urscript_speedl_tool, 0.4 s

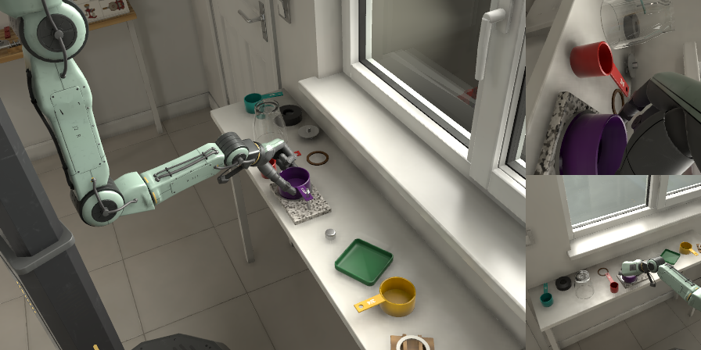R -29 1003 1209, 62 78 -8, 11 1 99, 58, tips 20 4 149, 19 108 150, 8 54 76, -14 51 67. Base. Camera 1064, -7 63 77, 99 11 0

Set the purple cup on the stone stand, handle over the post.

speedl(in_tool([0.000, 0.000, 0.000, 0.00, 0.00, 0.00]), a=5)
rq_move(112)
set_thumb([-0.002, -0.024, 0.000])
set_index([-0.001, 0.024, 0.001])
set_middle([0.000, 0.000, 0.000])
set_ring([0.000, 0.000, 0.000])
set_base([0.000, 0.000, 0.000])
